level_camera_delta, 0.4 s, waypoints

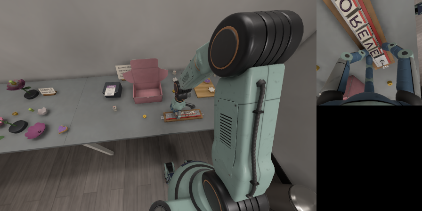R 129 656 366, 2 100 -3, -80 0 -60, 26, tips 0 -10 146, 36 21 148, -10 6 147. Base. Head -6 57. Camera 700, 0 84 54, 100 0 0

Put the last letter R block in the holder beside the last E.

R500492500500500500503t500498500i501500498m500500500 B500500500
